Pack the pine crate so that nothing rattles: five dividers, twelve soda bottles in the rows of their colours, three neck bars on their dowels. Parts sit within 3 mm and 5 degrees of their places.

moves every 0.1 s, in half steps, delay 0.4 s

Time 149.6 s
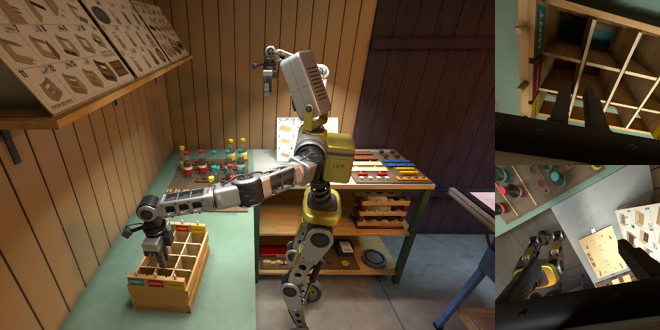C527 R528583625500600500523500597110e594557624 L433668411506600500510500600018e501606420

L514496604504512509500e516490486
L514502606506514508500
L514502606506514508500
L514502606506512510500
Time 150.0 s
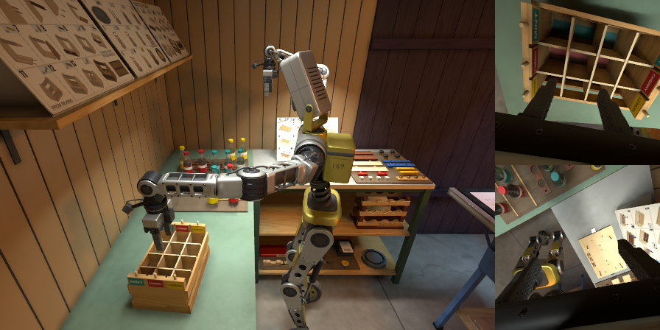C527 R528583625500600500523500597110e594557624 L435655422503600501515499599066e505601417

L515502606506512510500
L514502606506514508500
L514502606506514508500
L514500606506512510500e477484529
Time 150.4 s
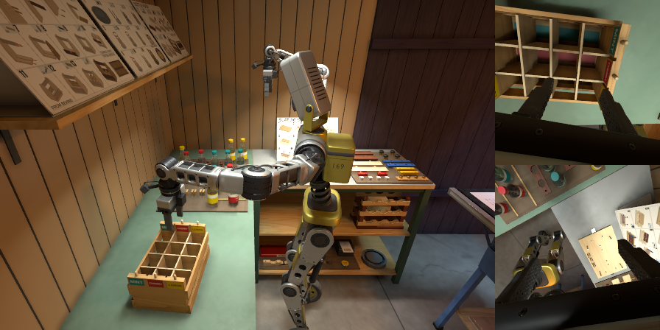C527 R528583625500600500523500597110e594557624 L438655446496600504525497597066e506600416

L514500606506512510500
L514500606506514510500
L515502606504514507500
L514500606506512508500
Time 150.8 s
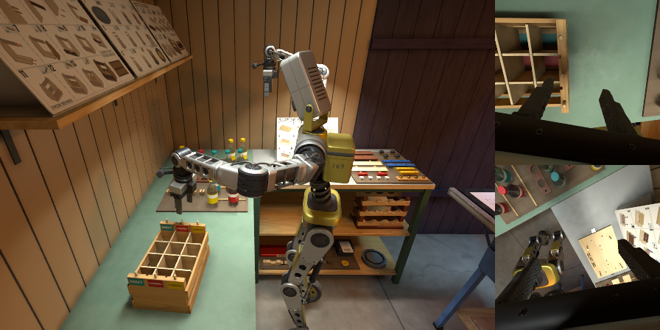C527 R528583625500600500523500597110e594557624 L441655470490599508535496594066e502598421

L514500606506512510500
L516500604506512510500
L514500604506514510500e474484563
L514502606506514510500e475486568
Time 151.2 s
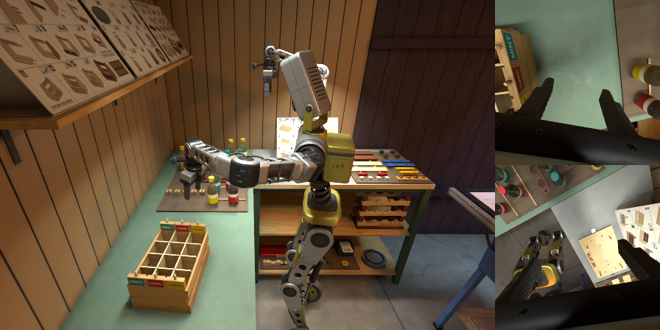C527 R528583625500600500523500597110e594557624 L444655493484598512544496590066e495596430

L514500606506512510500
L514500606506512510500
L515500606504512509500
L515500606504514509500
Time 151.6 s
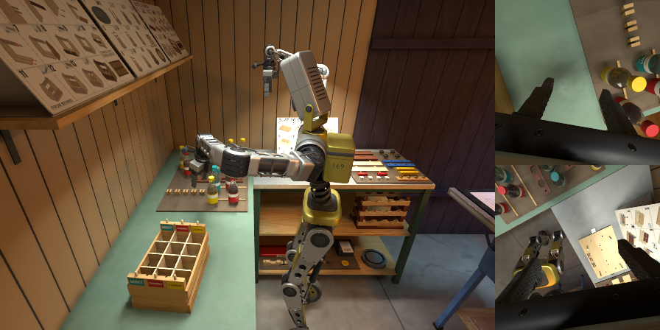C527 R528583625500600500523500597110e594557624 L447655517478596518553496585066e489593444

L514500604506514510500
L513500601506512510500
L514500596506512508500e503498578
L512500576504510507500e506500560
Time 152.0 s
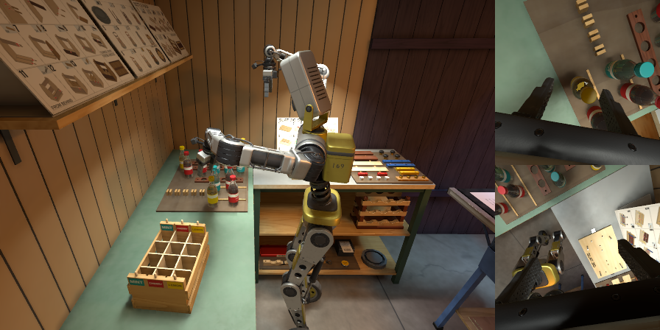C527 R528583625500600500523500597110e594557624 L450656541474594523561498579066e485593462

L506498552503506505500
L503500526
hold
hold
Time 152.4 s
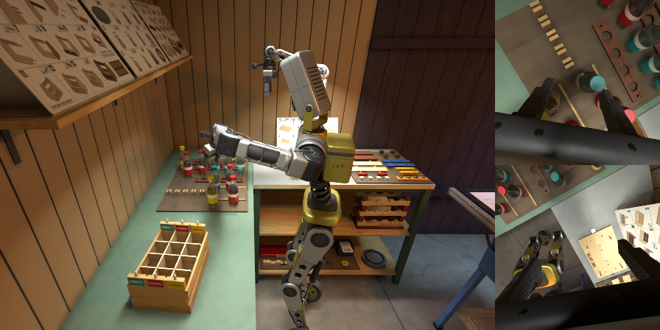C527 R528583625500600500523500597110e594557624 L453656563470591529569499573066e485594478

L504516501499500502482
L508534502
L508544502
L504546501
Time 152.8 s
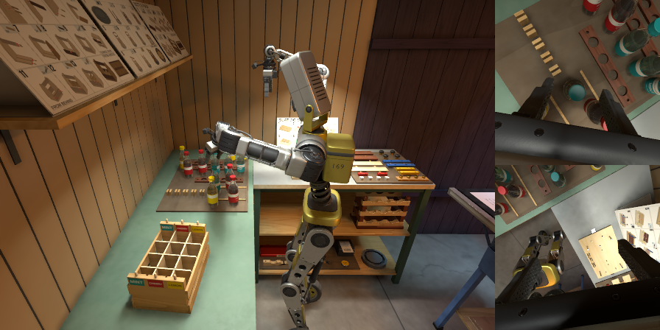C527 R528583625500600500523500597110e594557624 L454656567469590530570500572066e485595481

L502540501
L502528499
L500514500502500501500
hold
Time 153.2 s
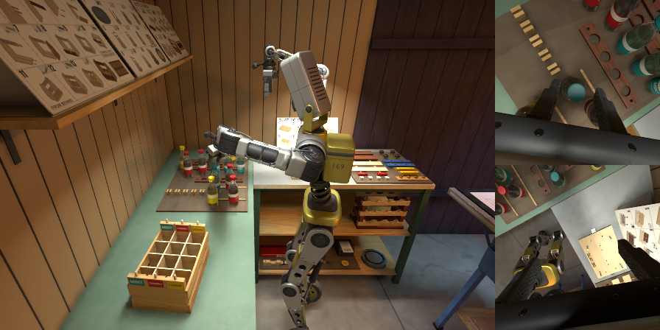C527 R528583625500600500523500597110e594557624 L455663568469590530570500572048e484598482

hold
hold
L500498500500500500460
L501500498500500500460
